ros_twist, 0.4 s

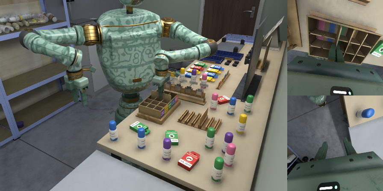R 410 -369 187, 0 1 -100, 86 52 0, 51. L 341 71 95, -1 1 -100, 60 -80 -1, 2. Base. Camera 1355 -420 697, -82 31 -48, 37 93 -2

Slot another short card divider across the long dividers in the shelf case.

right_twist: {linear: {x: 0.000, y: 0.000, z: 0.000}, angular: {x: 0.00, y: 0.00, z: 0.00}}
right_gripper: {position: 0.051}
left_twist: {linear: {x: 0.001, y: -0.002, z: -0.076}, angular: {x: 0.00, y: 0.00, z: 0.00}}
left_gripper: {position: 0.000}
cmd_vel: {linear: {x: 0.000, y: 0.000}, angular: {z: 0.000}}
